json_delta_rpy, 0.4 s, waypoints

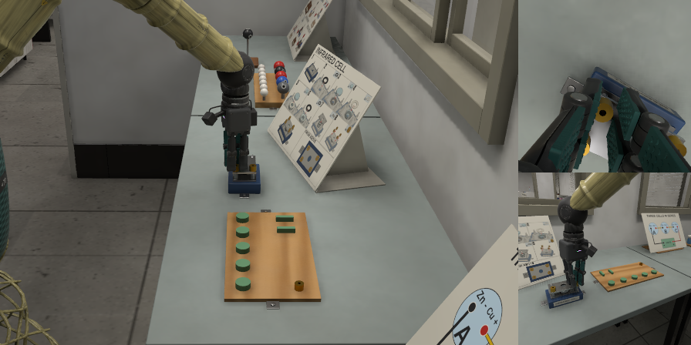R 711 152 80, 1 1 -100, -21 98 1, 18. Camera 681 -1276 728, 6 90 -43, 100 -5 2

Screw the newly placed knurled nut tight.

{"arm": {"position": {"x": 1.7, "y": -8.6, "z": 10.8}, "rotation": {"roll": 0.1, "pitch": 0.0, "yaw": 0.3}}}
